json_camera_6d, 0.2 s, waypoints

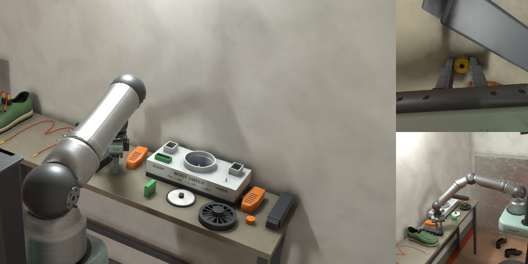R -294 128 1774, -10 88 46, -14 -47 87, 26. Base. Camera 975, 10 -88 -46
{"arm": {"position": [-0.294, 0.128, 1.774], "rotation": [-0.985, -0.018, -0.170, -0.141, -0.472, 0.870], "gripper": 0.026}, "base": [0.000, 0.000, 0.000]}

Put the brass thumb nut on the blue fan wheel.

{"arm": {"position": [-0.293, 0.121, 1.769], "rotation": [-0.985, -0.019, -0.170, -0.141, -0.472, 0.870], "gripper": 0.001}, "base": [0.000, 0.000, 0.000]}
